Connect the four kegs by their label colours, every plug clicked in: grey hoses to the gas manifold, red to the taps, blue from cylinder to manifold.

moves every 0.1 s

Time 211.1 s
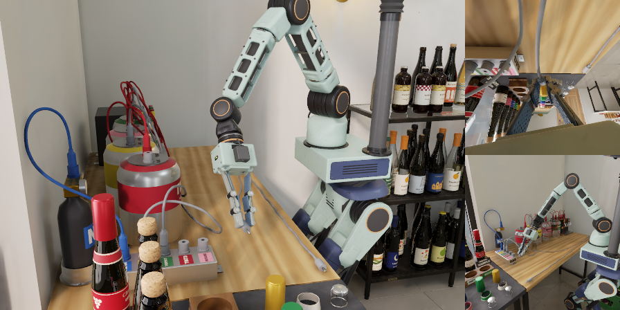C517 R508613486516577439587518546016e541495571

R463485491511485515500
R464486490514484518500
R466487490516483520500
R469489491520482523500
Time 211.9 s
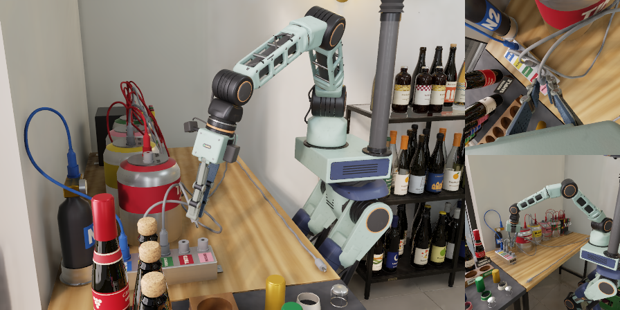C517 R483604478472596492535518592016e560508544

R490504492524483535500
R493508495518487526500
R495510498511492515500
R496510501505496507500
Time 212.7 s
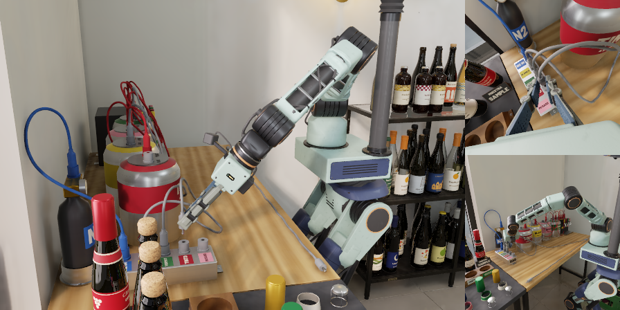C517 R479608476436576507511500599016e577521532

R500506501
R500511501501500499500
R500514501
R500514500
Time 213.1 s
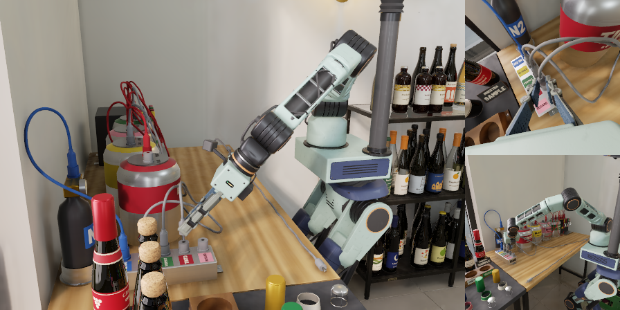C517 R479613476437577508511499599016e576523531

R501512500
R501510500
R501515500500500498500
R502521500500500496500
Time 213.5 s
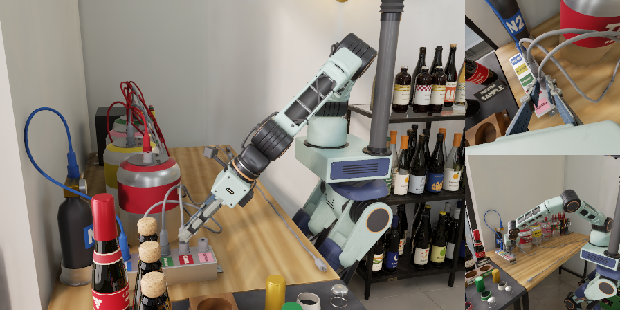C517 R479616476436577507511500599016e576525530

R503524500500500495500
R503530500500500495500
R503529500
hold
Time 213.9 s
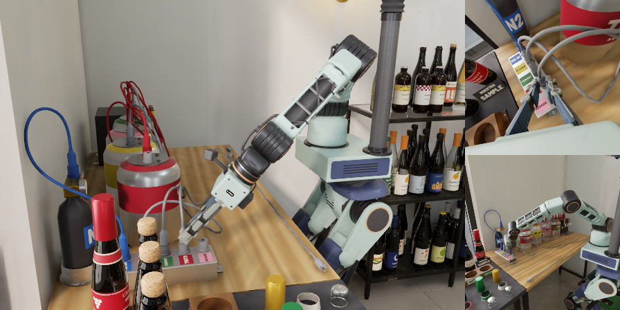C517 R479617476436577506511501599016e576526529

R503527500501500494500
hold
R503525500
R502514500501500497500
R501503500501500499514
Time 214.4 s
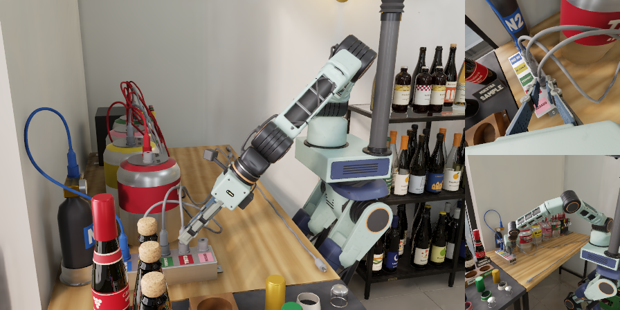C517 R479617476436577507511500599016e576526529

R500501500
R499497501500500499500
R500497501
hold
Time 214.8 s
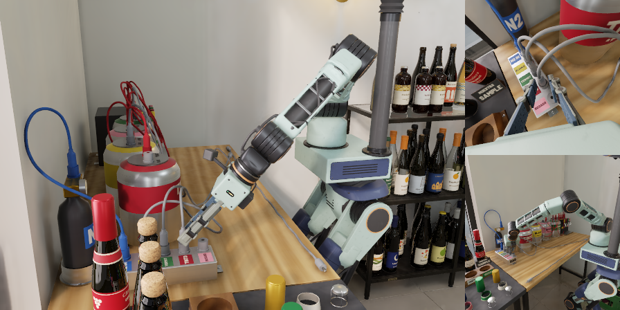C517 R479617476437577507511500599031e577526529

hold
hold
R504498499
R510495499
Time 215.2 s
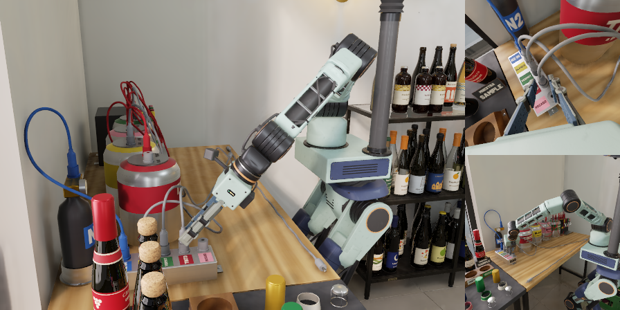C517 R480617476437577507511500599031e577525530

R519490499
R526485501502499499500
R533478506505497496500
R537472513507496494500
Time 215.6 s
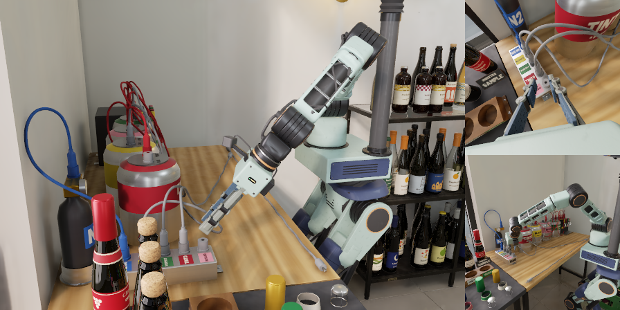C517 R492609477439579509507495600030e583518533

R536472525510495491500
R531476536514494489500
R518486548515493488500
R508496557515492488500
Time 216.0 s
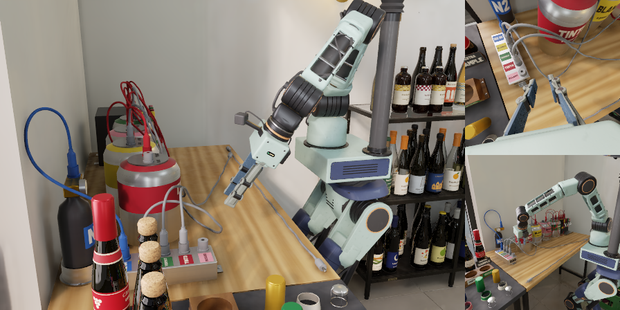C517 R503600495451585519495476597031e584504545

R501502564514492488500
R498505567515491488500
R498506567514491489500
R498506567514491489500e490485521
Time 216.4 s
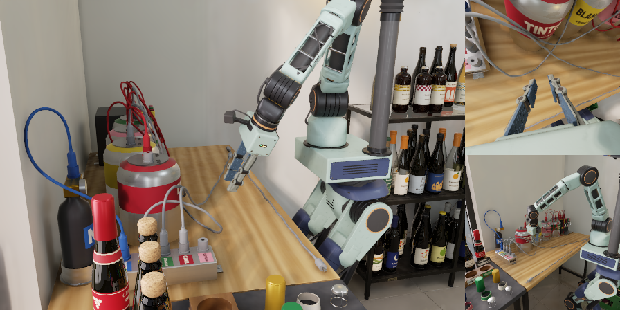C517 R503602524462587530476459588031e579493556

R498506567513491489500e490487520
R497506568513490489500e489487520
R497506566512490489500e488489520
R498506567512490488500e488490519
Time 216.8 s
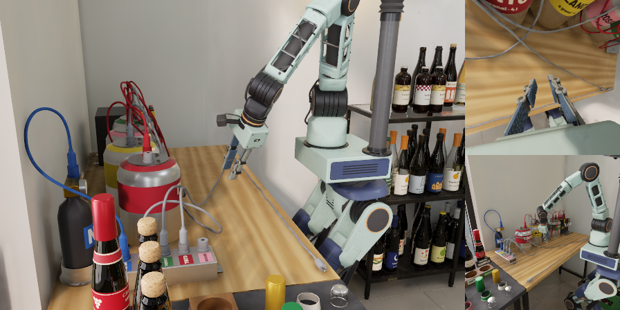C517 R502604550470587540458451576030e574487566

R499506566511490488500
R498506566510490488500
R498506567510490488500
R498506567510490488500
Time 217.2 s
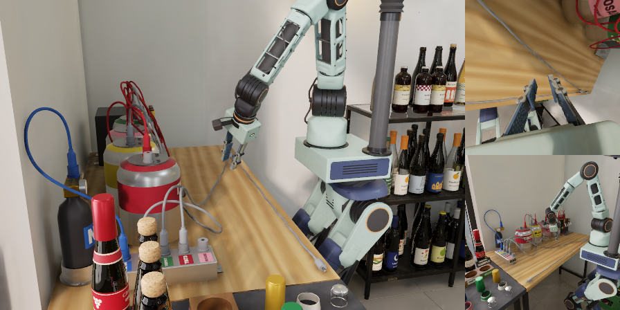C517 R501607580479585549437450560030e569484574

R498506565509490488500
R498506567509490487500
R498506567508490486500
R497506565508491486500e481505500
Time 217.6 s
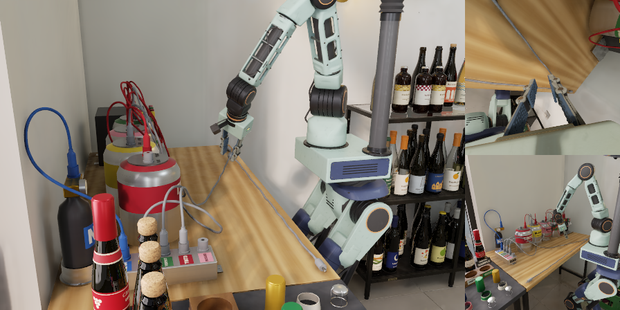C517 R500610609488582556420459543031e562483579

R497506566509491486500e477508496
R498506566509491486500e472510497
R498506567508492485500e466513497
R497506566508492485500
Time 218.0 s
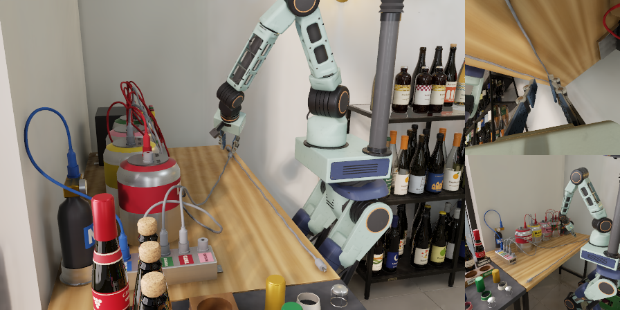C517 R500613642499576566406477526031e549487579

R496507567509492485500
R497508566509493485500
R497511558508494487500
R498515549507494490500
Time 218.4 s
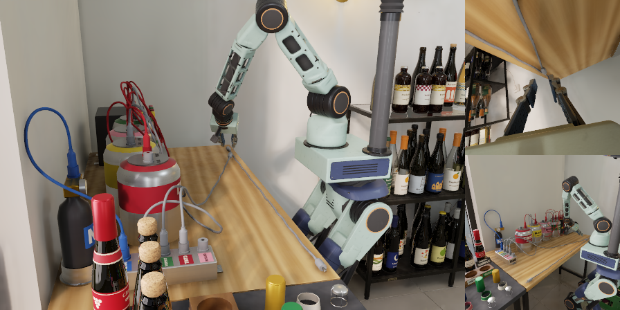C517 R499618669508567574401496515030e530498580

R498520533505496494500
R498523520503498497500
R498520509
R499514503
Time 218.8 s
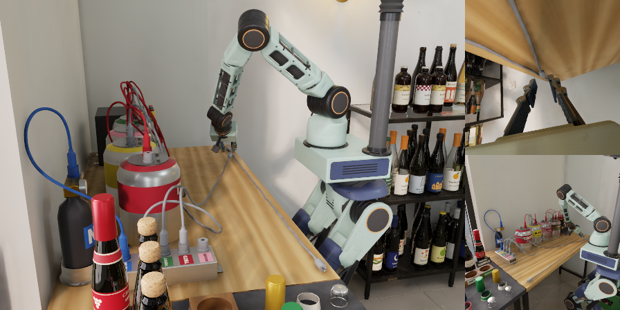C517 R499626677510563577401500512031e517510578

R500507501
R499502500
hold
hold
R501501508500499500497
